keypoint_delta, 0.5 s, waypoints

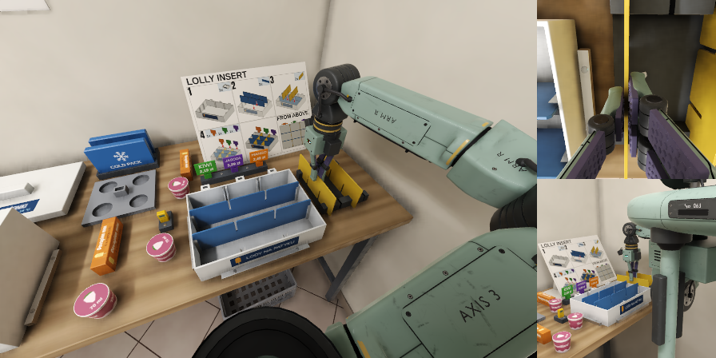R 136 399 432, 0 100 0, 94 0 35, 2. Base. Head -1 44. Camera 475, 0 70 72, 100 0 0

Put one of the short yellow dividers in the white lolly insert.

R491421494505501502497501499 E500499
